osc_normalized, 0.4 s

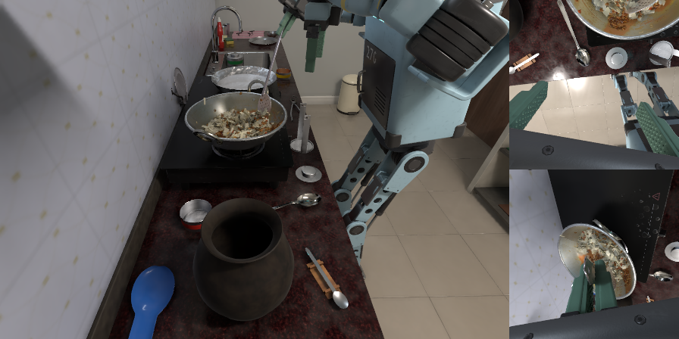R 411 -58 1231, 54 25 -81, -81 -13 -58, 5. L 361 257 1241, 0 1 -100, -35 -93 -1, 108. Base. Camera 520 945 1453, -1 -78 -62, -100 2 -1

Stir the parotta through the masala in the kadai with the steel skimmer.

[-0.413, 0.141, -0.068, 0.186, 0.067, -0.223, 1.00, 0.000, 0.000, 0.000, 0.000, 0.000, 0.000, -0.96, 0.000, 0.000, 0.000]
